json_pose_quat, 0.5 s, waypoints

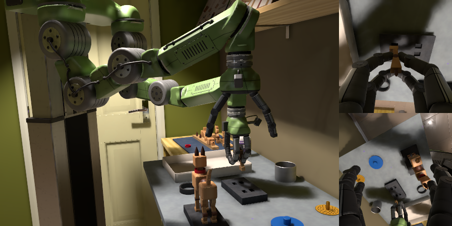R 597 -232 271, 0 0 -100, -99 -14 0, 126, tips 18 -74 147, 18 74 147, -18 74 147, -18 -74 147. L 542 46 107, -1 1 -100, 59 -81 -1, 4, tips 18 10 145, 18 -11 145, -18 -6 146, -18 4 147. Base. Camera 710 -972 436, -36 92 -16, 93 36 -5
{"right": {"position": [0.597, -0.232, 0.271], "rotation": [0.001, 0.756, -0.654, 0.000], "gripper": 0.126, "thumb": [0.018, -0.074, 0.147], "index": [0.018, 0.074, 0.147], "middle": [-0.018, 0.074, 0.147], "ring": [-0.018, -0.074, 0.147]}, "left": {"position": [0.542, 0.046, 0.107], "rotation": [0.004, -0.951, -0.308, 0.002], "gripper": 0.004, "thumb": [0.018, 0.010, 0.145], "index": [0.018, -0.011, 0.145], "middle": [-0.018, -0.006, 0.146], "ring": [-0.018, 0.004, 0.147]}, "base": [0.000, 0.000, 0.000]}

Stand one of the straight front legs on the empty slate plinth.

{"right": {"position": [0.598, -0.232, 0.271]}, "left": {"position": [0.541, 0.047, 0.090], "rotation": [-0.009, -0.952, -0.303, 0.028], "gripper": 0.000, "thumb": [0.018, -0.001, 0.140], "index": [0.018, 0.003, 0.139], "middle": [-0.018, 0.015, 0.136], "ring": [-0.018, -0.017, 0.135]}}
